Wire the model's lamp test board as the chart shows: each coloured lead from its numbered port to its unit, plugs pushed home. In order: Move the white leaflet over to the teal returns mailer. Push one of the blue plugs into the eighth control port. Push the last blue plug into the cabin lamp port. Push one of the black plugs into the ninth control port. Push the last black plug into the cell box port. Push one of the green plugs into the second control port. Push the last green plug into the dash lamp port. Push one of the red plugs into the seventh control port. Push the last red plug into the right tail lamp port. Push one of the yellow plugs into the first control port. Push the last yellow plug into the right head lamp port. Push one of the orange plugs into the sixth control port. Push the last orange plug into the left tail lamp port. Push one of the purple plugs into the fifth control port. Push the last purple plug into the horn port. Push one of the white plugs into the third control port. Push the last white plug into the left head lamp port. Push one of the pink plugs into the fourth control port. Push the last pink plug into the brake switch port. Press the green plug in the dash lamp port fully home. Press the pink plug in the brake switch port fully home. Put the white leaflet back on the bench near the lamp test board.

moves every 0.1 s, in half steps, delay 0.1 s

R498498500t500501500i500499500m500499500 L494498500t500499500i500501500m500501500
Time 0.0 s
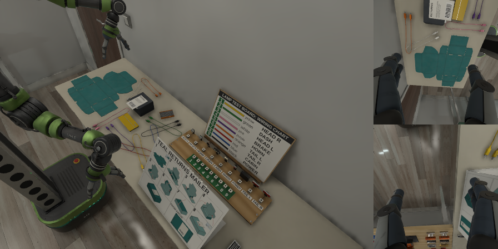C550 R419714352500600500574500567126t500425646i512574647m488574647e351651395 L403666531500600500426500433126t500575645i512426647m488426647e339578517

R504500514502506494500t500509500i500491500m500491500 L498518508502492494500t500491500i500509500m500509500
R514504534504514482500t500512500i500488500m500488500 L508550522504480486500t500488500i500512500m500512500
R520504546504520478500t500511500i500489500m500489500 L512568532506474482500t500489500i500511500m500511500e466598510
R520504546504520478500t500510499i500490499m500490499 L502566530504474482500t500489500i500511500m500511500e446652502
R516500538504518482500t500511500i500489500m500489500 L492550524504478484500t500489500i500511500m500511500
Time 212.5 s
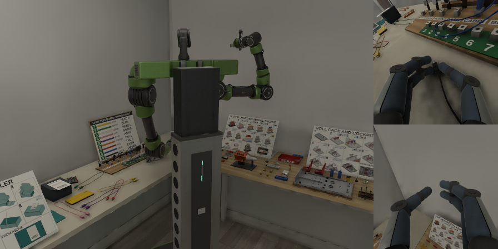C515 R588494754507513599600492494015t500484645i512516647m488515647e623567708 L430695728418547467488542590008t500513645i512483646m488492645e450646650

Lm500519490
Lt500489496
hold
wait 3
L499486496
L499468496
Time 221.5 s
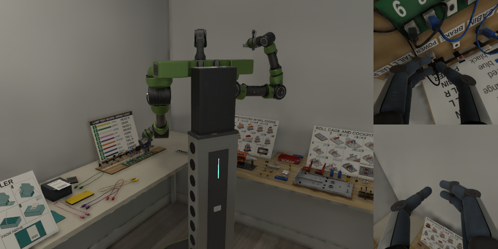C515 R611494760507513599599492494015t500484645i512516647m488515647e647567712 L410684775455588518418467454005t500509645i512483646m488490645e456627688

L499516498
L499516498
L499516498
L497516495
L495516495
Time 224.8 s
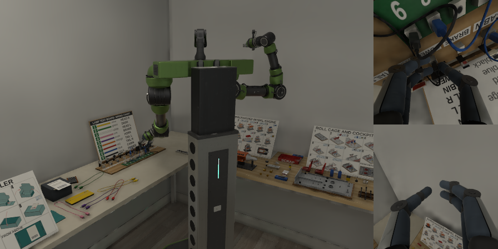C515 R611494760507513599600492494015t500484645i512516647m488515647e647567712 L410688776455588518418467453012t500513646i512480646m488488645e456626690

Li500501500
Lt500504499i500503500m500497501
Lt500501500m500499501
Lm500499501
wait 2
L501492496
L503482495
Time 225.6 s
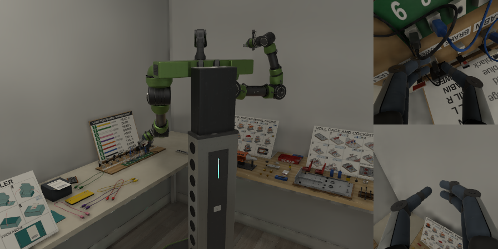C515 R611494760507513599599492494015t500484645i512516647m488515647e647567712 L410688776455588518418467453021t500520645i512481646m488482646e456626690

L510464492
L515446491
L524420487
L525406484498502500500
L512412476489510495500
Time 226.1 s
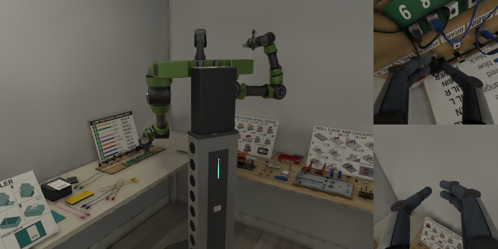C515 R611494760507513599599492494015t500484645i512516647m488515647e647567712 L412681775455588518418467453021t500520645i512481646m488481646e457628687

L493432469475518492500
L477454461466524489500
L468466457460528488500
L467474452460528488500
L468478448459528490500
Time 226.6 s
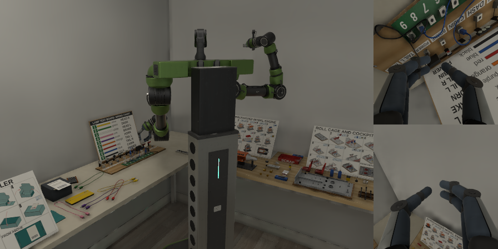C515 R611494760507513599600492494015t500484645i512516647m488515647e647567712 L412668769461592509412466468021t500520645i512481646m488481646e456631684

L466484446459528490500
L467486444457528489500
L465490442457528489500
L463492441457528489500
L462496439457528489500
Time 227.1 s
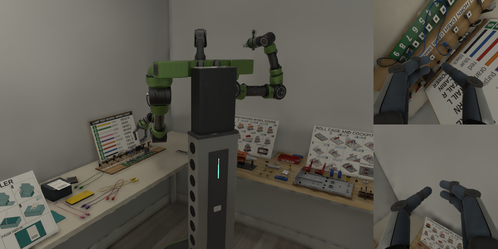C515 R611494760507513599600492494015t500484645i512516647m488515647e647567712 L406665759469594489405468495021t500520645i512481646m488481646e453633682

L460498436457528489500
L461502434459528490500
L459504434459528490500
L457506433459528490500
L454510430457528489500
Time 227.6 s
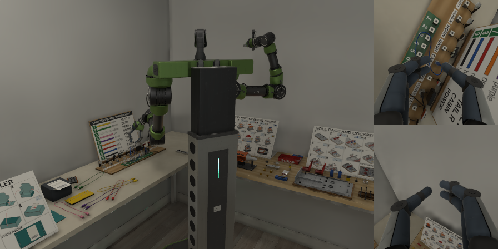C515 R611494760507513599600492494015t500484645i512516647m488515647e647567712 L398664746472590468405477521021t500520645i512481646m488481646e450635678

L452512428458528487500
L451514426458528487500
L447516423458528487500
L444516420457528489500
L442516419457528489500
